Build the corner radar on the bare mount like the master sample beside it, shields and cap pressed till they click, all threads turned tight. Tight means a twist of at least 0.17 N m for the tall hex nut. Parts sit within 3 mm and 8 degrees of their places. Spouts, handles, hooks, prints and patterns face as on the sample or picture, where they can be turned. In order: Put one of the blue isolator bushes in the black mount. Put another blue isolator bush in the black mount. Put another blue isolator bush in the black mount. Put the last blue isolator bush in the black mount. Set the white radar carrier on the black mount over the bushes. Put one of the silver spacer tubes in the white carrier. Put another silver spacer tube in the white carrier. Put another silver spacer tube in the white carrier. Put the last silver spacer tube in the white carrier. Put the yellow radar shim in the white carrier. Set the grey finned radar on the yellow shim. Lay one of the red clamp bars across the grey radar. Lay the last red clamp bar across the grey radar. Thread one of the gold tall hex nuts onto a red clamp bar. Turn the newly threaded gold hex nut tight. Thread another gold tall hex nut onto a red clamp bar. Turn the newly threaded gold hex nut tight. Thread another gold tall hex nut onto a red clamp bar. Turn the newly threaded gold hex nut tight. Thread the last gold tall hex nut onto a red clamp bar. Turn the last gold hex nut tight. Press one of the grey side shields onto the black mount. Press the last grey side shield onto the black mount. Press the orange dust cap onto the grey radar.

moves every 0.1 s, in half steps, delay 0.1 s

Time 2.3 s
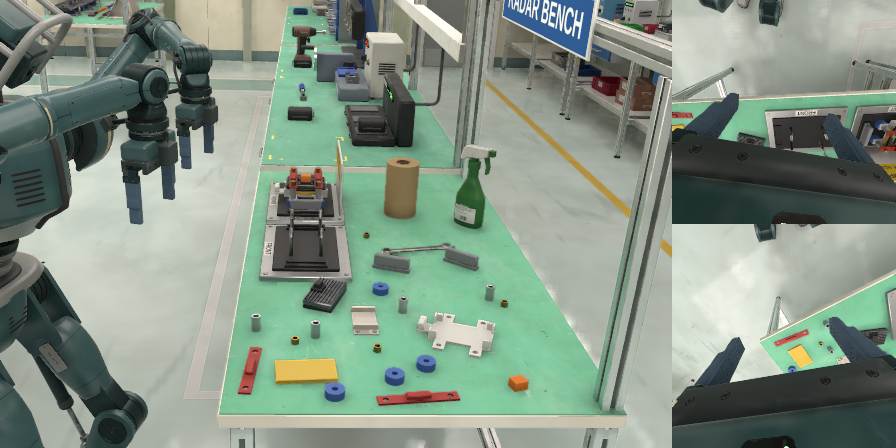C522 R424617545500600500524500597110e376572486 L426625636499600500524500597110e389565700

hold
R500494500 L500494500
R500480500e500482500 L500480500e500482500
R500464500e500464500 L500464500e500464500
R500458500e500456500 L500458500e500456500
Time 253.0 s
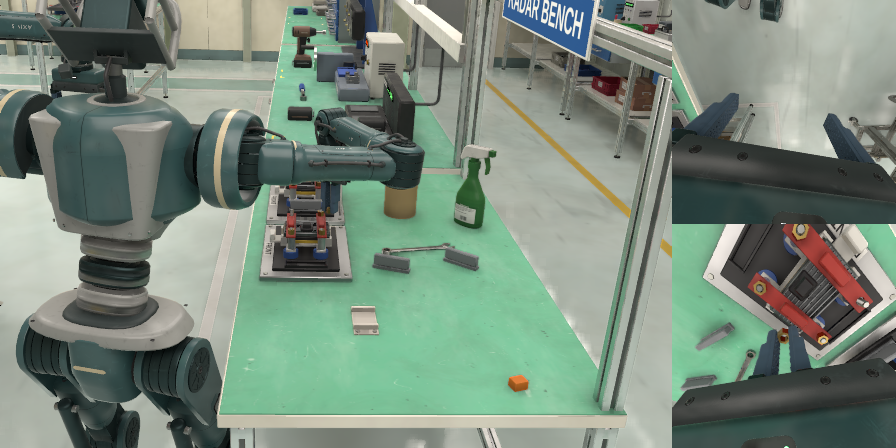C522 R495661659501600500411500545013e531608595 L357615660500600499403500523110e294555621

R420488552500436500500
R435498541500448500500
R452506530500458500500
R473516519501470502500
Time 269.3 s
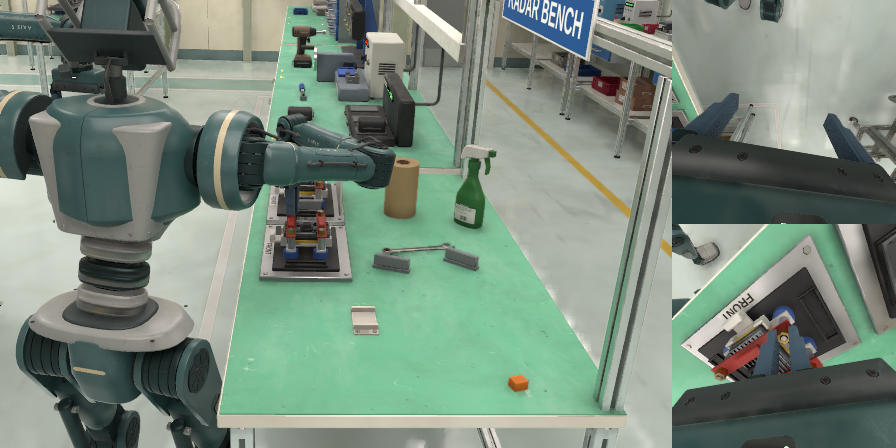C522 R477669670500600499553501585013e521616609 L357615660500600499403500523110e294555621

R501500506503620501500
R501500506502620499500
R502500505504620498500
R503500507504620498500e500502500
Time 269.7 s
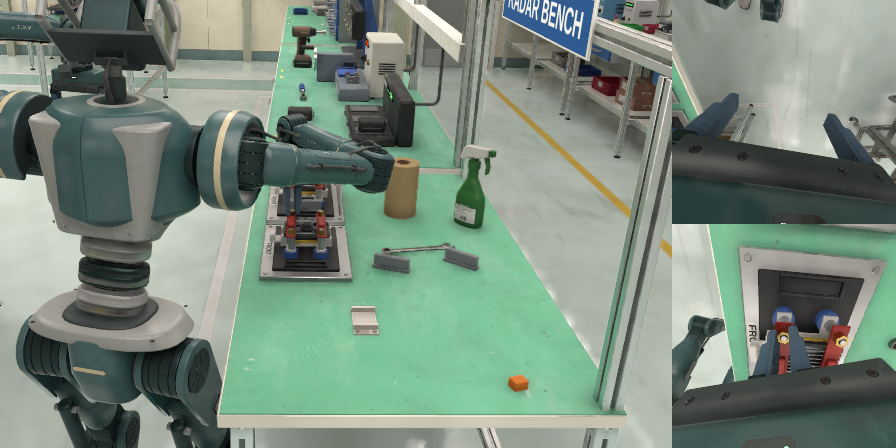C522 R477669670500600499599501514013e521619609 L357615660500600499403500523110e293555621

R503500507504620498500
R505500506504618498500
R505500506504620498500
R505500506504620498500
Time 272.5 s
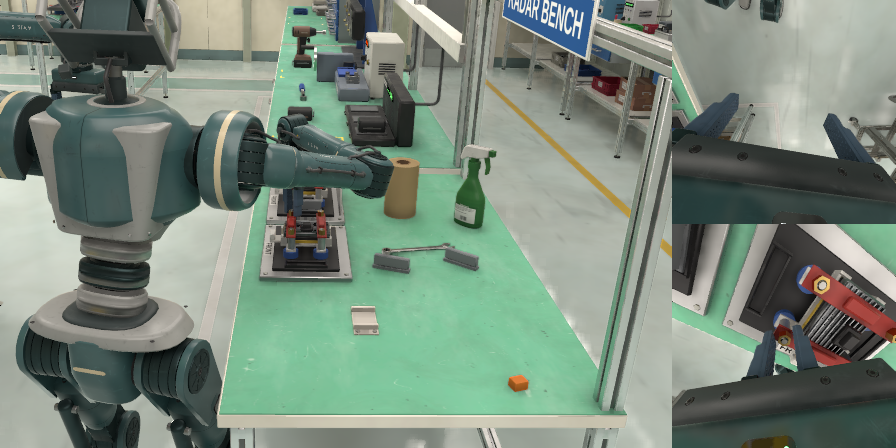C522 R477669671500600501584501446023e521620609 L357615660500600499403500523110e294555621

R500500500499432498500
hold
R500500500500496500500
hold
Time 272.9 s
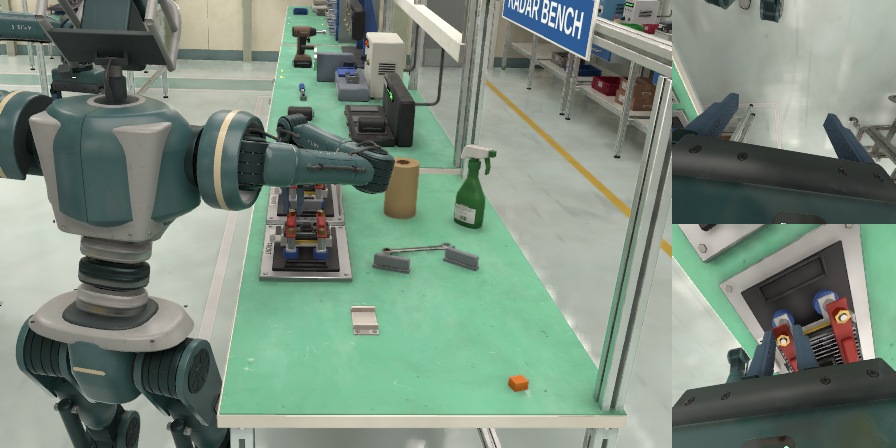C522 R477669671500600501599500484023e521618609 L357615660500600499403500523110e294555621

hold
R500500500500500500477
hold
hold
R502500499
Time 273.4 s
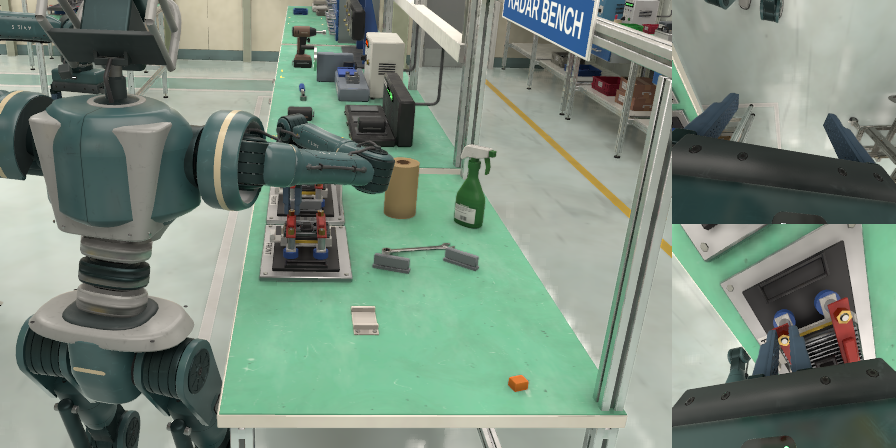C522 R477669671500600501599500485013e521618609 L357615660500600499403500523110e293555621

R502500499500508500500
R502500499500544500500
R502500499500584500500
R502500499500606500500
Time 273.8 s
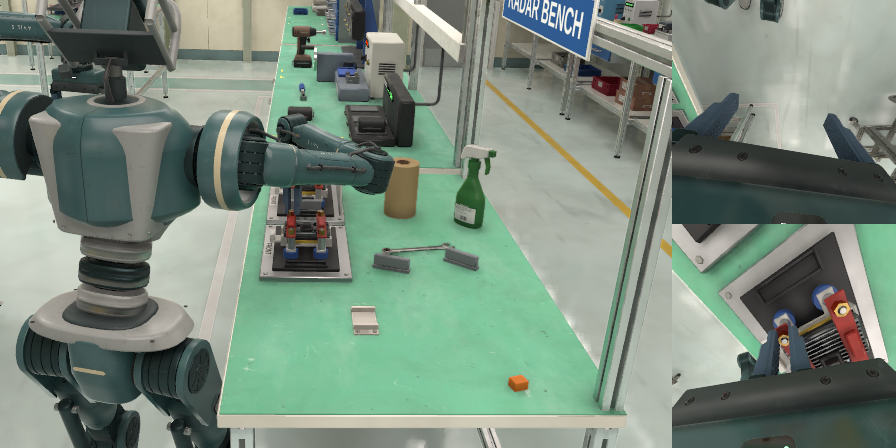C522 R477669671500600500589500455013e521619609 L357615660500600499403500523110e294555621

R502500499501608502500
R502500499501608502500
R500500500501610502500
R500500500501610502500
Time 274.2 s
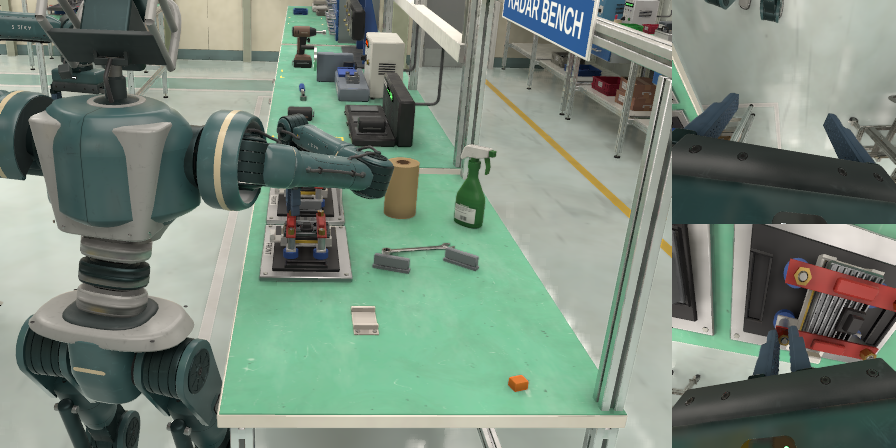C522 R477669671500600500531500405013e520621608 L357615660500600499403500523110e294555621

R498500501503610501500
R499500503503610501500
R499500503503604501500
R500500504503566501500
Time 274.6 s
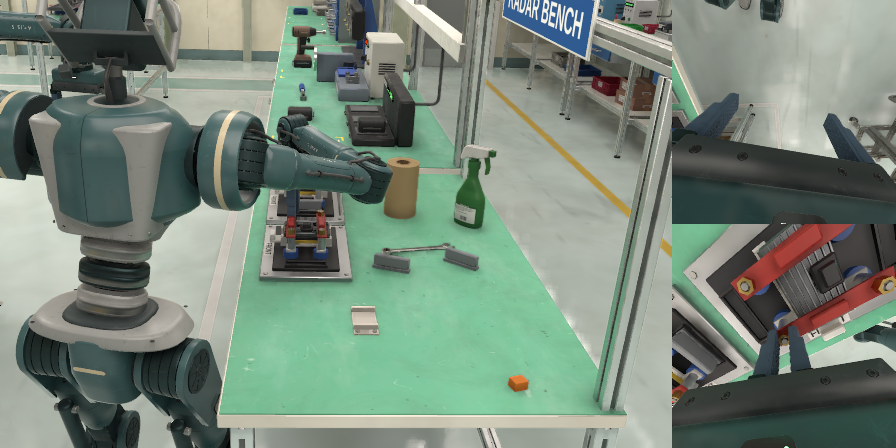C522 R477670670500600499455500411013e519624608 L357615660500600499403500523110e294555621

hold
R500500504503506501500
hold
hold
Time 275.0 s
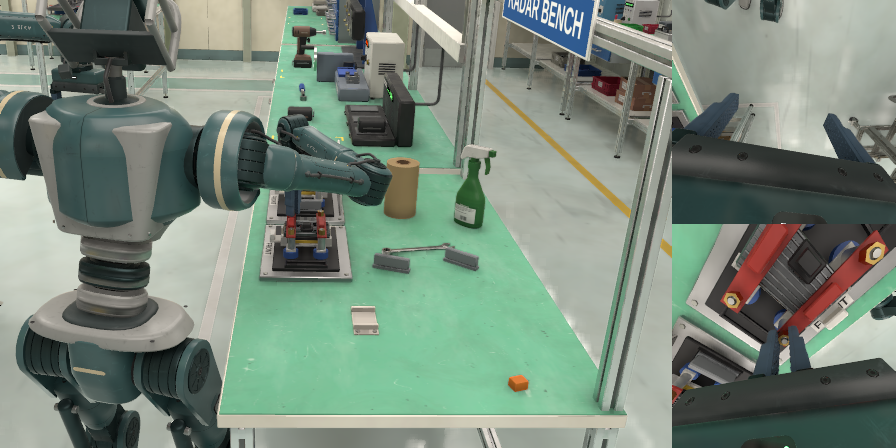C522 R477670670500600499445499416013e519624608 L357615660500600499403500523110e294555621

R501500506502500499510
hold
R499500503
hold
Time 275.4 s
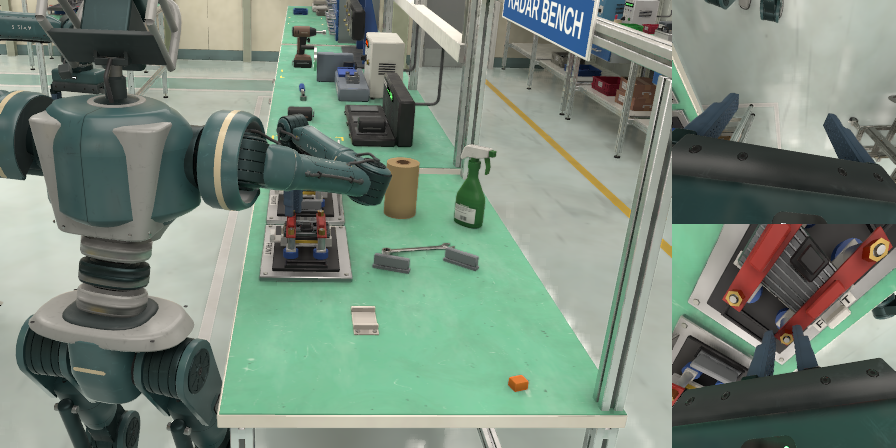C522 R477670671500600500445500416023e519624608 L357615660500600499403500523110e293555621

R500500500501494502500
R500500500500462500500
R500500500500426500500
R500500500500408500500
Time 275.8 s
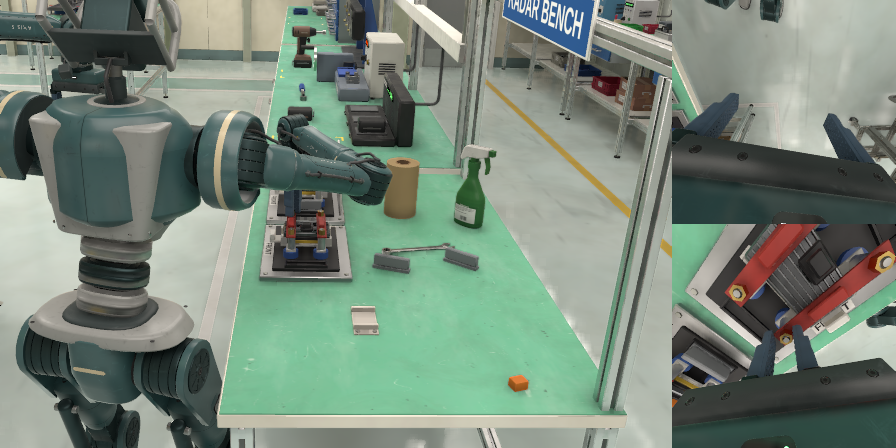C522 R477669671500600500470500405023e520624608 L357615660500600499403500523110e294555621

R500500500500406500500
R501500502499406498500
R500500500499410498500
R498500501500442500500
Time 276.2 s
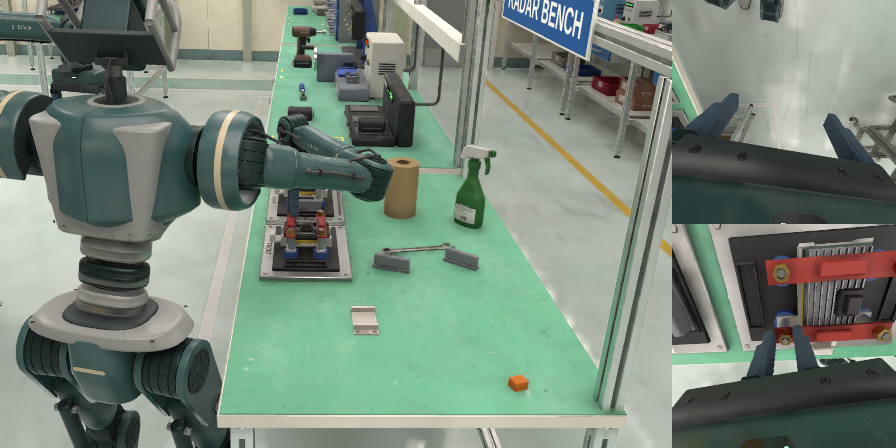C522 R477669671500600500536500407023e520622608 L357615660500600499403500523110e294555621

R500500500
hold
hold
R500500500500500500477
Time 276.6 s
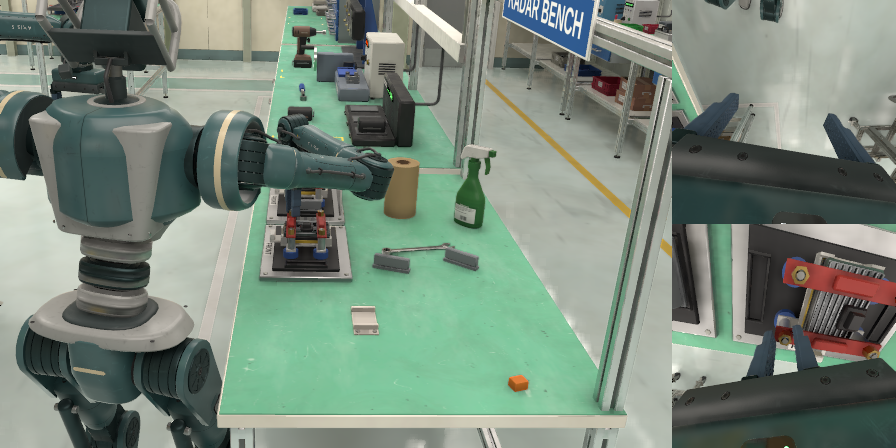C522 R477669671500600501545501411023e520622608 L357615660500600499403500523110e294555621

hold
hold
hold
R498500501500508500500
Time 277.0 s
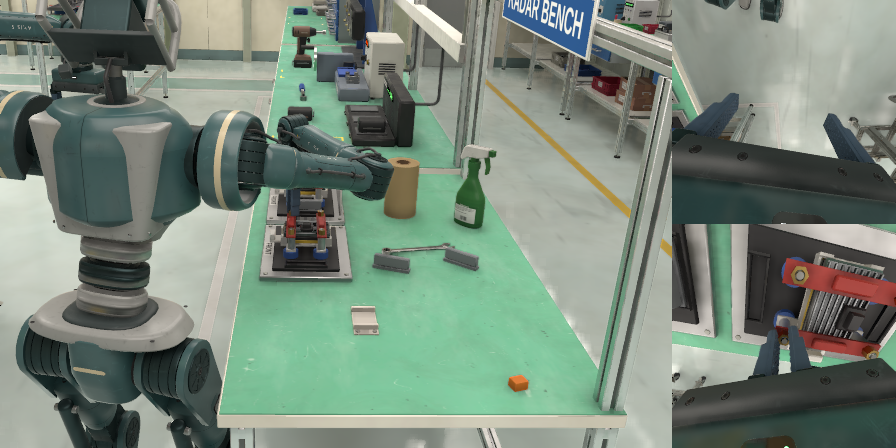C522 R477669671500600500545500411013e520622608 L357615660500600499403500523110e294555621

R500500500500550500500e500500500
R500500500500586500500
R498500501500570500500
R499500503
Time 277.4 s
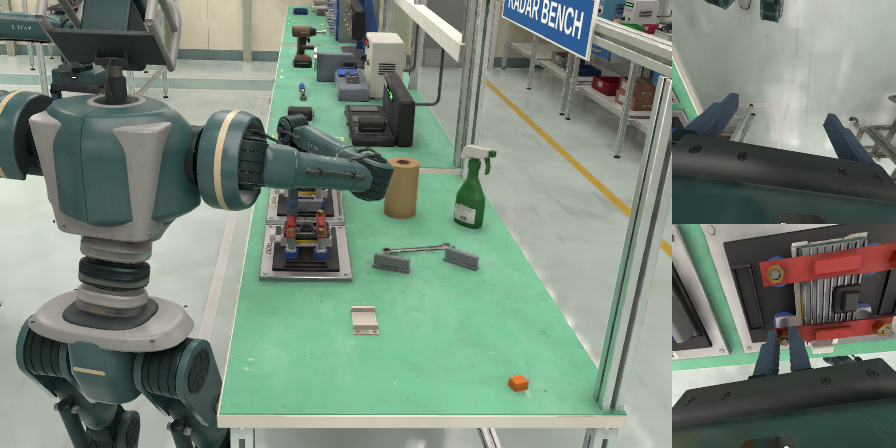C522 R477669670500600500506500400013e520622608 L357615660500600499403500523110e294555621

hold
hold
R499500503503552501500
R499500503503592501500
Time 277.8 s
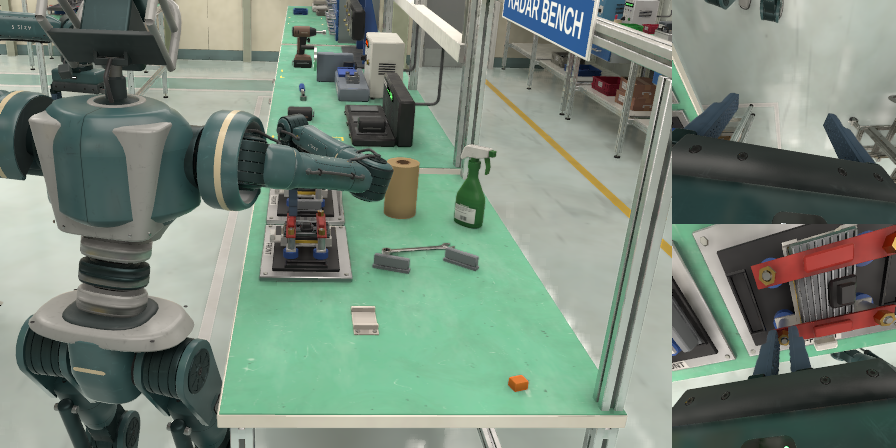C522 R477670670500600500491500400013e520623608 L357615660500600499403500523110e294555621

R499500503503572501500
hold
hold
hold
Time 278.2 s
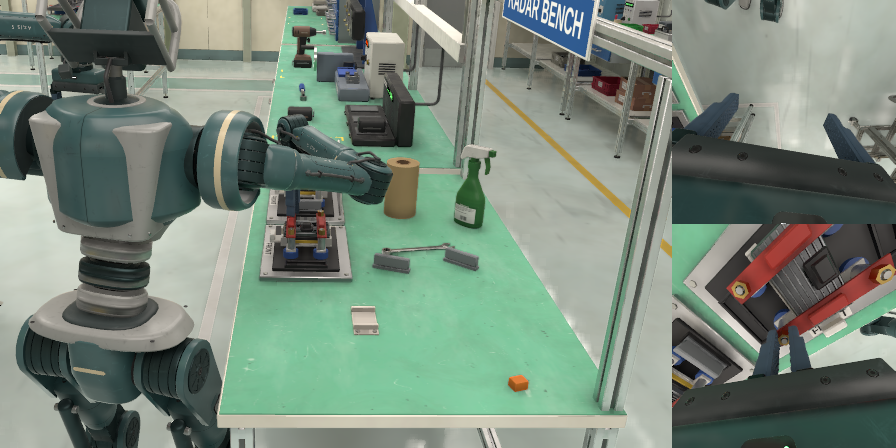C522 R477670670500600500463500407013e520624608 L357615660500600499403500523110e294555621

R500500504501506502514
hold
hold
hold
R500494500
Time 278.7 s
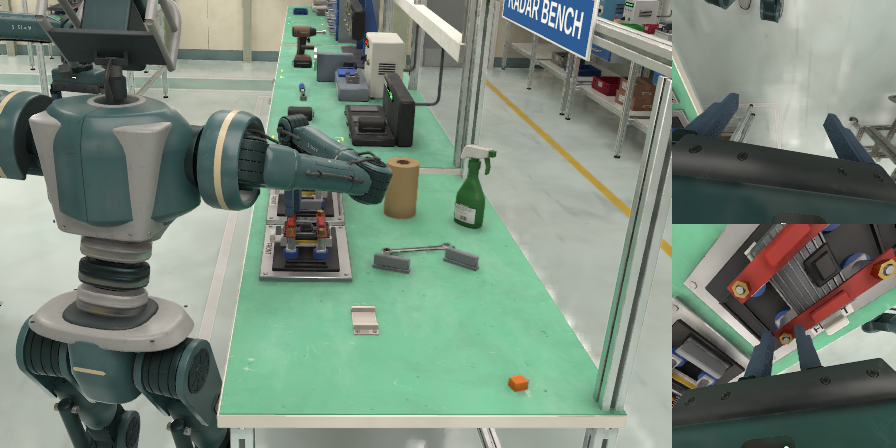C522 R477670671499600500460500408027e520624608 L357615660500600499403500523110e293555621

R500482500
R500462500
R500442500
R507434497499498498500
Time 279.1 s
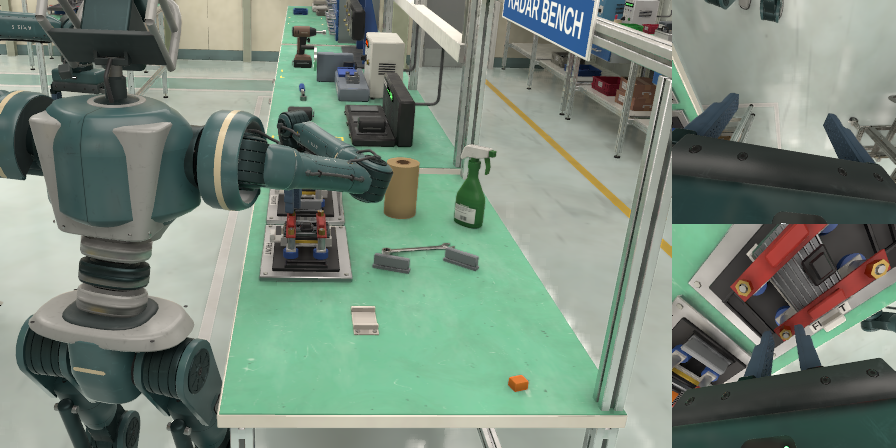C522 R477664671499600500460500408027e520621609 L357615660500600499403500523110e294555621

R517438490e514464496
R533460481500498500500e527458477
R549488471500498500500e534472458
R565514464500498500500e537490441
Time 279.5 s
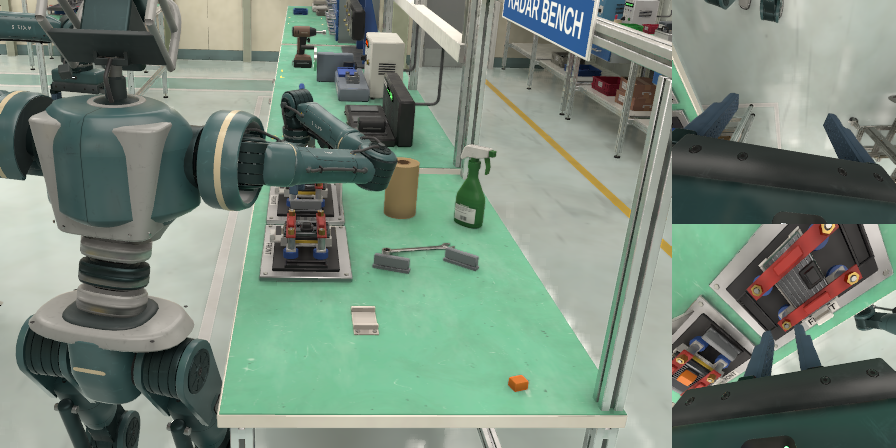C522 R482653668500600500462500408027e525614605 L357615660500600499403500523110e294555621

R574532460500496500500
R581536456
R586538452498496501500
R586536452
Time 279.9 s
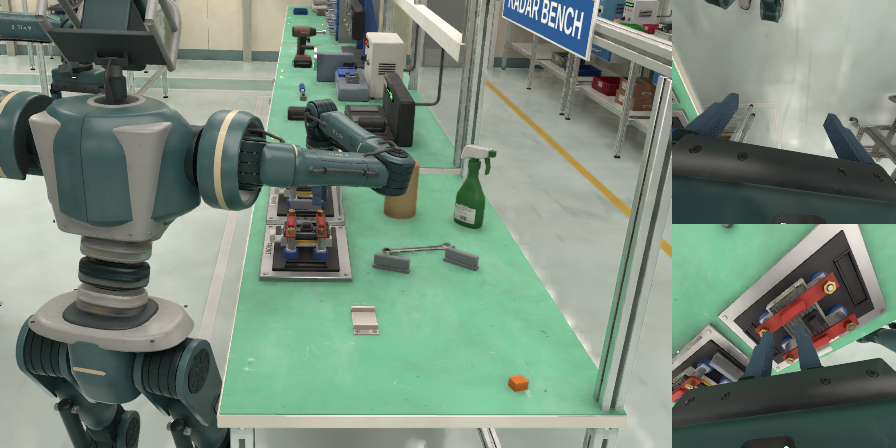C522 R498660659500600501463501407027e532614589 L357615660500600499403500523110e293555621

R586538452500496500500
R585536455
R585536455500496500500
R583536456
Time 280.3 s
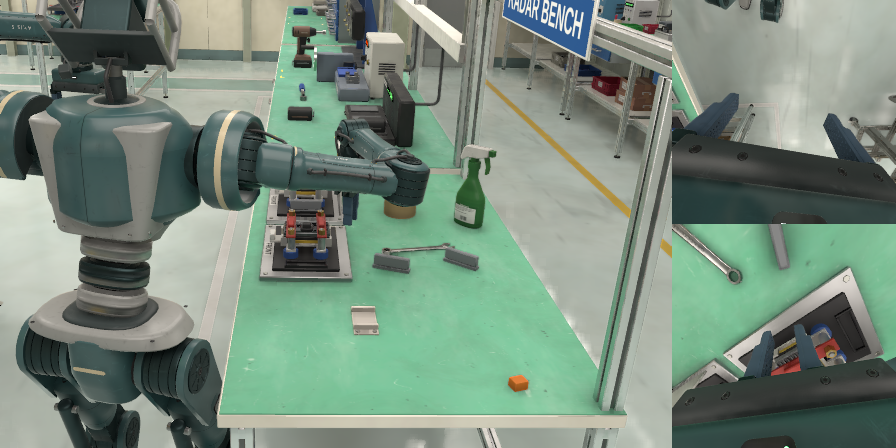C522 R517668649500600500466500406027e536612574 L357615660500600499403500523110e293555621

R576532459499498498500
R562526467499498498500
R540518477
R521510488
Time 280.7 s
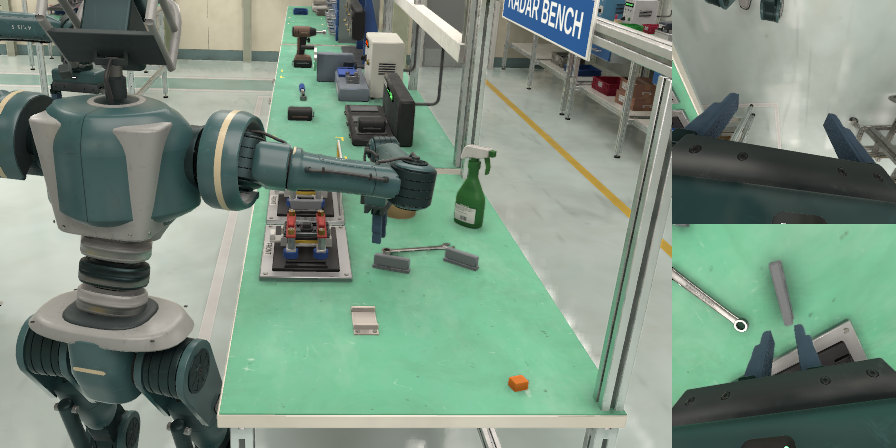C522 R532674642500600500468500405027e537610566 L357615660500600499403500523110e293555621

hold
hold
hold
hold
R507506497
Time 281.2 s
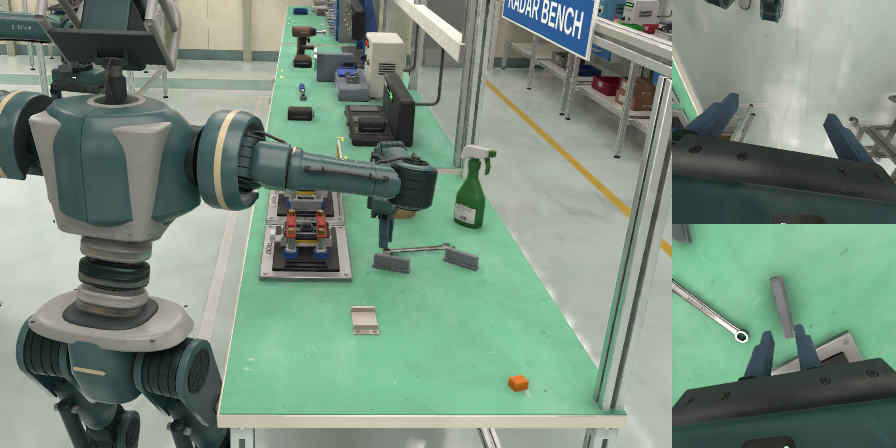C522 R533675640500600500468500405027e537610565 L357615660500600499403500523110e294555621

R515514493
R522524490500498500500
R522532490
R514536492
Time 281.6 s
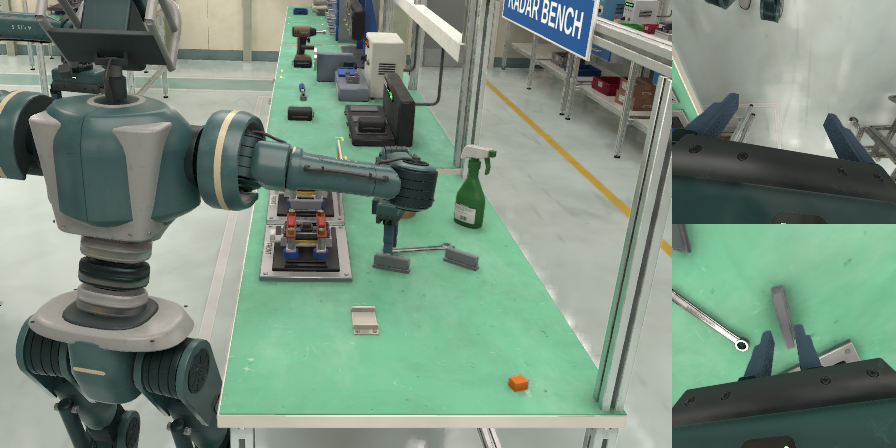C522 R537680639500600500469500405027e537610564 L357615660500600499403500523110e294555621

R505534498
R500530500
R500524500
hold
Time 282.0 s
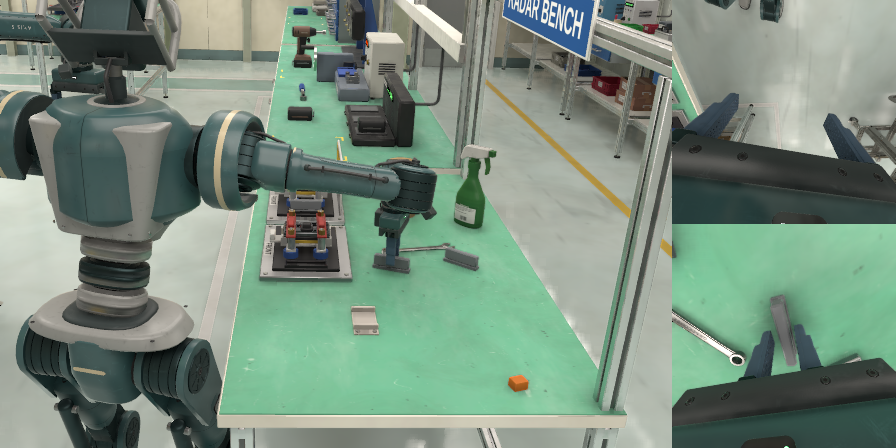C522 R538686638500600500469500405027e536612565 L357615660500600499403500523110e293555621

R500504500
hold
hold
R500500500500500500472
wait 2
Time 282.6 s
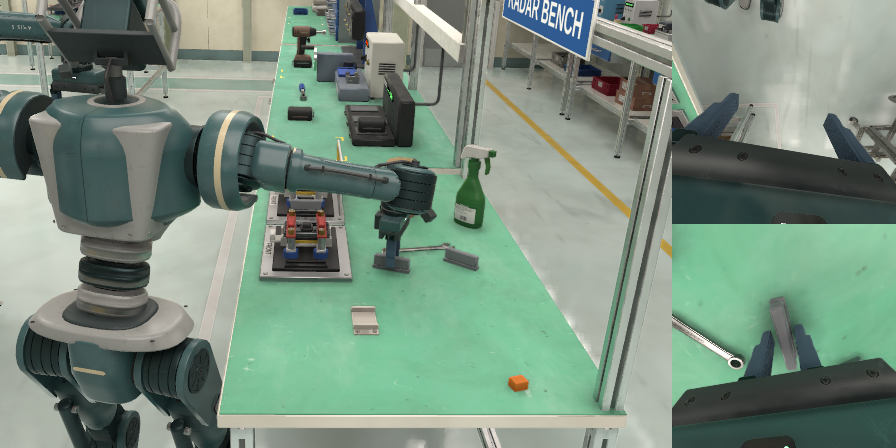C522 R538687638500600500469500405019e536612565 L357615660500600499403500523110e294555621

hold
hold
hold
R500494500
R500484500
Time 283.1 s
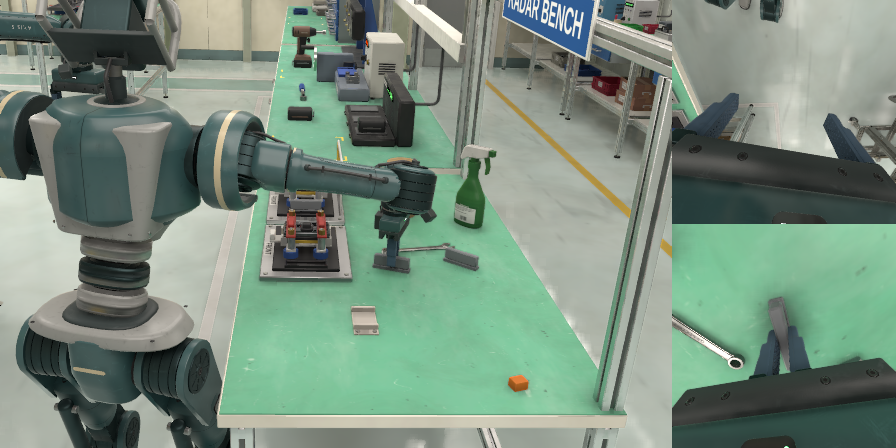C522 R538687638500600500469500405012e536612565 L357615660500600499403500523110e293555621

R496466500500498500500
R490446498500492500500
R476438496500488500500
R455444492500488500500
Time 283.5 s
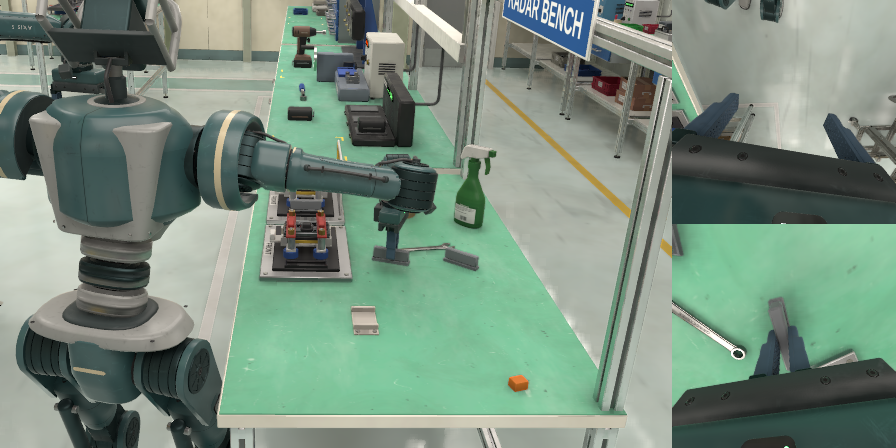C522 R537678638500600500472500404012e537609563 L357615660500600499403500523110e294555621

R433458489498486501500
R416468485498484501500
R407472485500484500500
R402472483500482500500
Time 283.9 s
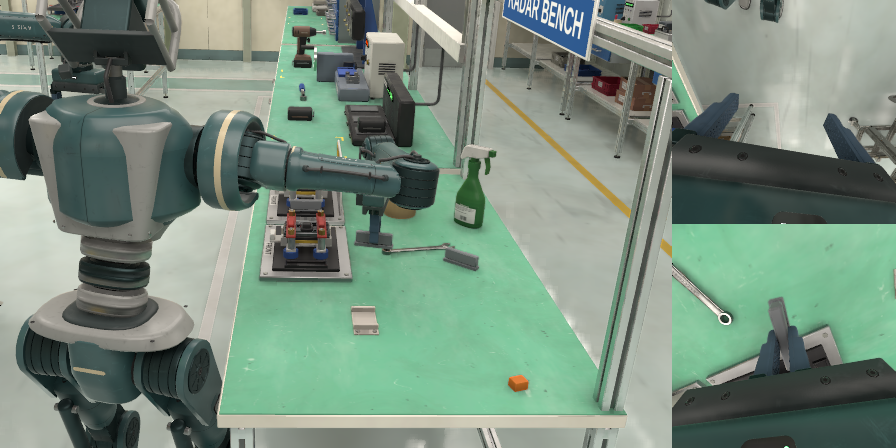C522 R522669636500600500483500402012e537607561 L357615660500600499403500523110e294555621

R400472484500482500500
R400474484500482500500
R405474484498484501500
R415476486498484501500
